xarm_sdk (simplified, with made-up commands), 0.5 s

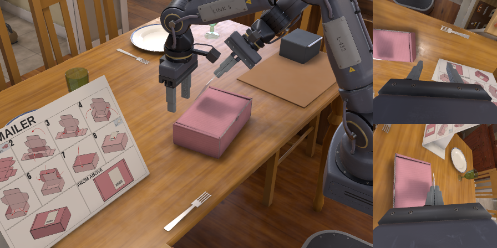R 546 58 191, 45 61 -65, 78 8 62, 0. L 506 317 251, 0 1 -100, -11 99 1, 61. Base. Camera -94 1161 941, 45 -66 -59, -82 -57 0
right.set_servo_cartesian([545.8, 57.6, 190.7, 136.7, -26.0, 118.5])
right.set_gripper_position(1)
left.set_servo_cartesian([506.1, 317.0, 251.1, 179.4, 0.0, -173.8])
left.set_gripper_position(470)
base.move(0.0, 0.0, 0.0)

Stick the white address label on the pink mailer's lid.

right.set_servo_cartesian([534.9, 55.4, 161.2, 136.7, -26.4, 118.5])
right.set_gripper_position(0)
left.set_servo_cartesian([506.0, 317.1, 251.1, 179.4, 0.0, -173.8])
base.move(-0.1, 0.0, 0.0)
